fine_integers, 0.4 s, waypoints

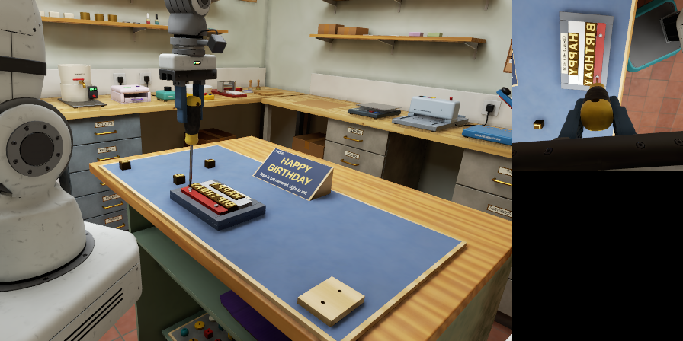R 411 -61 212, 0 -1 -100, -94 35 0, 31. Base. Camera -251 -420 360, 90 28 -33, 32 -95 5
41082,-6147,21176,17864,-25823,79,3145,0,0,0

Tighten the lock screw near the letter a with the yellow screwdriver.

41512,-6162,21214,27824,-14462,123,2189,3,0,1
